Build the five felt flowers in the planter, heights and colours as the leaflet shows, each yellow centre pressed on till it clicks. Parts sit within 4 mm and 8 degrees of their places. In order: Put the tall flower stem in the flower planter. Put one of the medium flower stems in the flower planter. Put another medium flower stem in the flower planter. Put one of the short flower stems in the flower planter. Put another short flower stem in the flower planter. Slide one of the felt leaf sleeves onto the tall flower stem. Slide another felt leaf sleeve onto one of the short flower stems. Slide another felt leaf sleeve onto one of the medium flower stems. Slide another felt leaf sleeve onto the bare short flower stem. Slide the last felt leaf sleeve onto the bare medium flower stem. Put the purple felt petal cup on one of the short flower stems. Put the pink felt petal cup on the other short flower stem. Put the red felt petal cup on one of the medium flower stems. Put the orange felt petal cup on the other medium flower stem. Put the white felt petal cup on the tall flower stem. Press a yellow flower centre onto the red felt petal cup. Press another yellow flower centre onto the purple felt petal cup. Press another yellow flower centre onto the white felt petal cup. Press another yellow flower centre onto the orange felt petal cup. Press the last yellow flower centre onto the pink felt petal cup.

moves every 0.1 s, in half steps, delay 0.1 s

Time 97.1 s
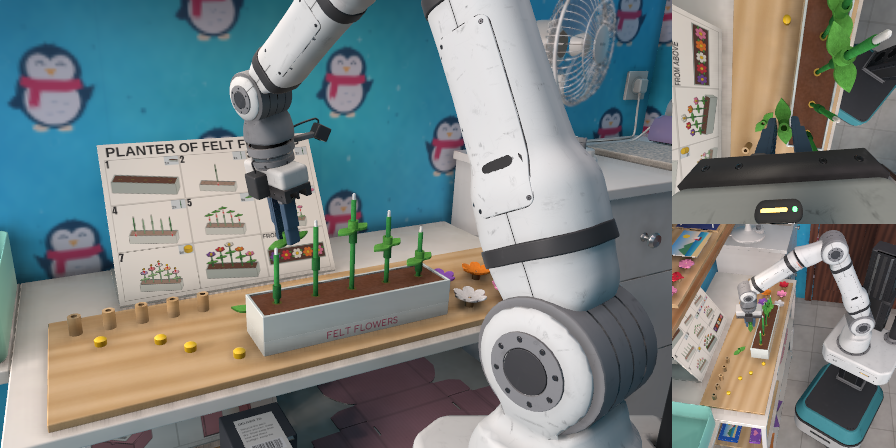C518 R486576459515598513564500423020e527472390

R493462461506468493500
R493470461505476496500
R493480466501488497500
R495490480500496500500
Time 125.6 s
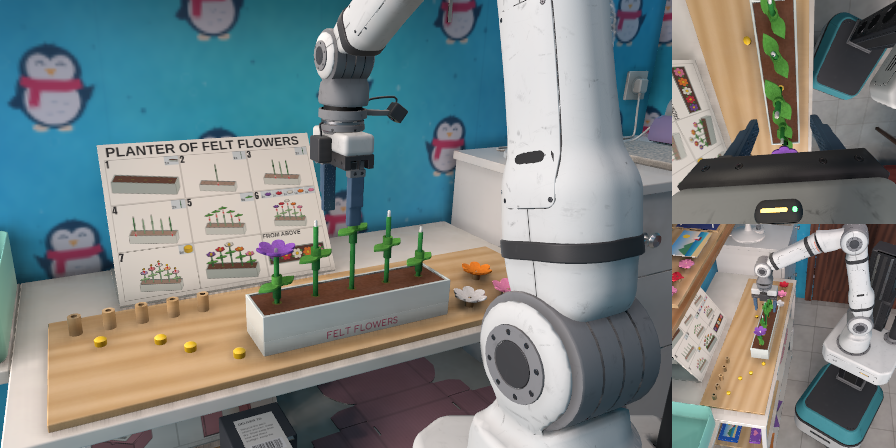C518 R509565454499600499545500411074e543466378

R604532544
R604534542
R604536542
R604536542
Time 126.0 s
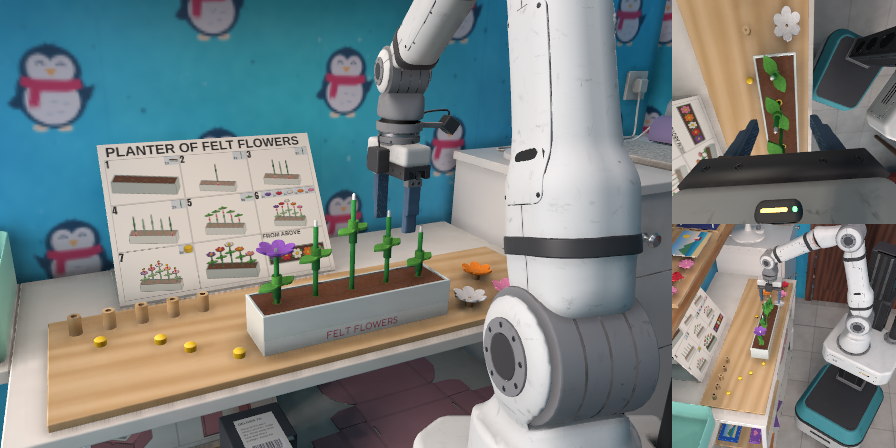C518 R530571462499600499545500411074e547467384

R602538543
R601538541
R601540541
R601544541
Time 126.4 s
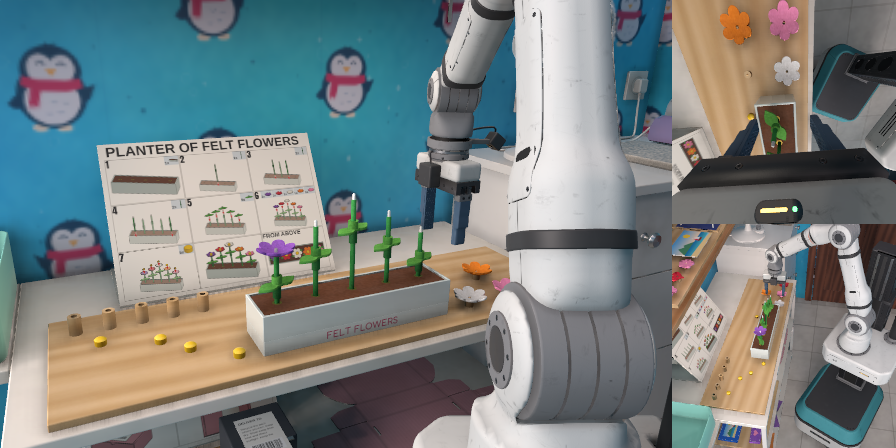C518 R551579471499600499545500411074e553470393

R598548540
R596552539
R588556536
R577560532
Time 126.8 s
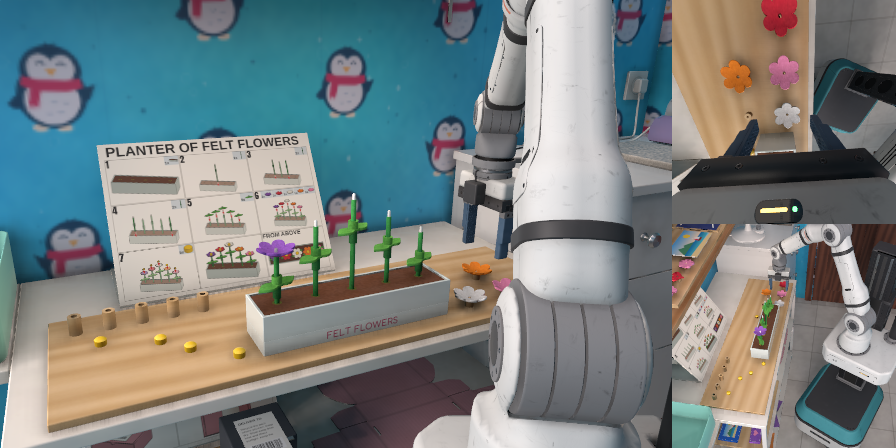C518 R572588479499600499545500411074e560476405

R552556522
R530544512
R511526504
R503508501502500499500
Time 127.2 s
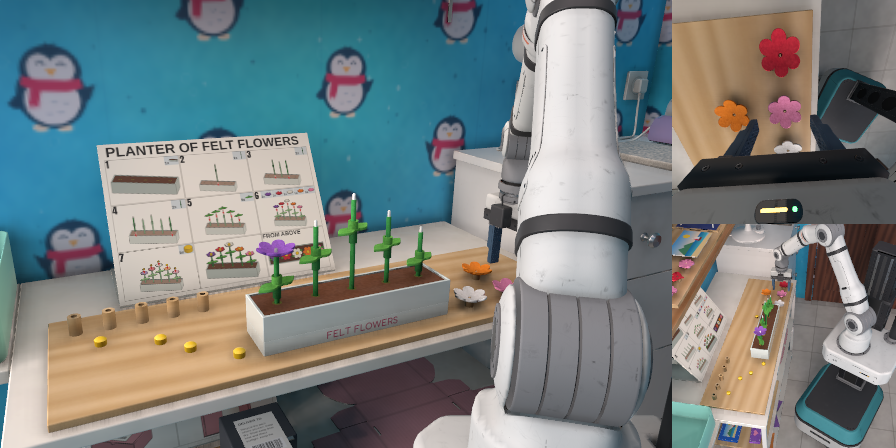C518 R583599484499600499545499411074e567482414

hold
hold
hold
hold
R499518498
